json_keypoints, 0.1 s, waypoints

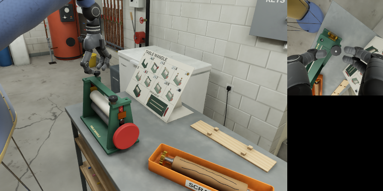R 529 187 244, -1 0 -100, 72 69 0, 44, tips 0 -34 158, 15 33 160, -15 32 160. Camera 448 -744 581, 29 84 -45, 95 -31 2
{"arm": {"points": [530.0, 187.0, 364.0, 506.2, 165.2, 244.0, 552.5, 209.6, 243.9], "thumb": [0.0, -34.1, 158.4], "index": [15.2, 32.6, 159.8], "middle": [-15.2, 32.4, 159.9]}}

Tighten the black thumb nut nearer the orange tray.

{"arm": {"points": [532.5, 151.5, 387.2, 514.2, 124.8, 267.3, 549.3, 178.5, 267.2], "thumb": [0.0, -33.9, 158.8], "index": [15.2, 32.7, 160.8], "middle": [-15.2, 33.3, 160.2]}}
